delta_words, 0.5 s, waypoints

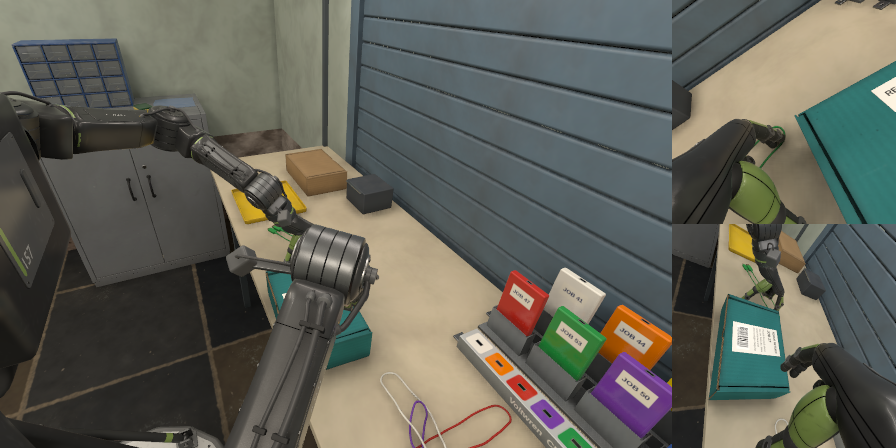R -1 415 371, 0 100 -1, 15 1 99, 83, tips 15 -2 125, 23 95 125, 6 96 125, -10 40 66, -21 39 59. L -58 569 685, -3 98 -18, -91 -10 -39, 96, tips 15 12 123, 24 -106 124, 7 -106 126, -10 -40 66, -22 -39 59. Base. Camera 592, 1 55 84, 100 -2 0

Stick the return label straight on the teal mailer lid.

R right 0 close 1t500500500i500500500m500500500r500501498l499500500 L left 56 down 1 near 39 tipaway 0t500499500i500500500m500501500r500500499l500500500 B500500500
